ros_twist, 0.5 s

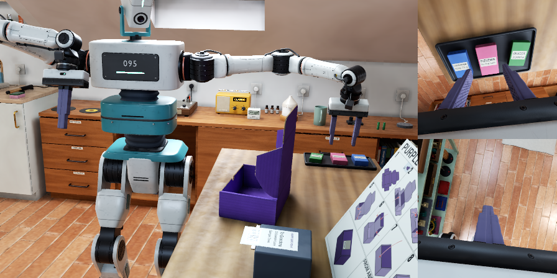R 405 -139 1028, 34 0 -94, 0 -100 0, 0. L 74 764 928, -29 2 -96, -6 -100 0, 66. Base. Camera 1582 434 1350, -96 -10 -28, -11 99 2

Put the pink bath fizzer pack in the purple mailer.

right_twist: {linear: {x: 0.000, y: 0.000, z: 0.000}, angular: {x: 0.00, y: 0.00, z: 0.00}}
right_gripper: {position: 0.000}
left_twist: {linear: {x: -0.014, y: -0.005, z: -0.098}, angular: {x: 0.00, y: 0.00, z: 0.00}}
left_gripper: {position: 0.066}
cmd_vel: {linear: {x: 0.000, y: 0.000}, angular: {z: 0.000}}
